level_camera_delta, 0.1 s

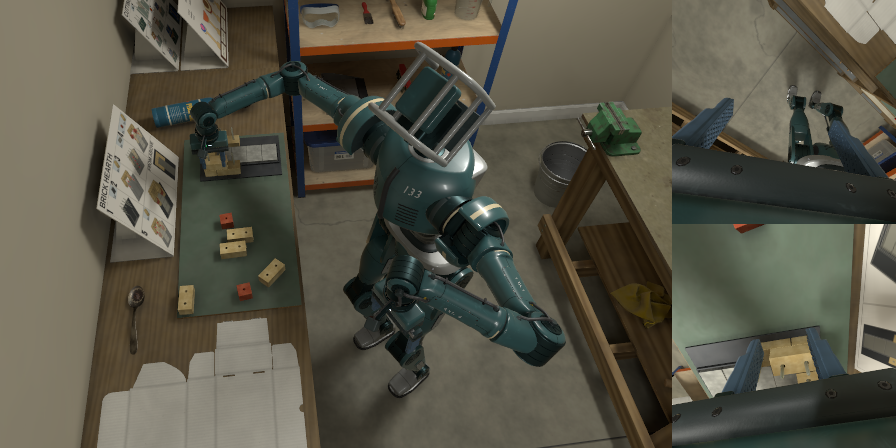R -363 1340 1224, -1 100 0, -98 -1 -18, 50. L 146 1101 541, 0 100 0, -56 0 83, 110. Base. Camera 1478, 2 80 59, 100 -2 0

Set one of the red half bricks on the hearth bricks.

R518506442500497500500 L500501500 B500500500
